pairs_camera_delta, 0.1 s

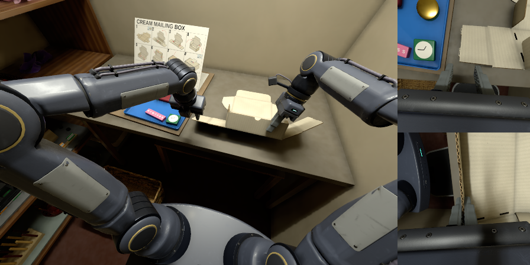R 260 -17 557, -33 73 59, 27 -53 80, 3. L -27 -67 593, 10 32 94, 96 23 -17, 38. Base. Head 16 52. Camera 546, 0 -61 -79

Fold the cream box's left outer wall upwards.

R: position x=+6 y=-26 z=-2 rotation rx=-5.1 ry=-1.2 rz=+0.9 grip=-3 | L: position x=+1 y=+1 z=+5
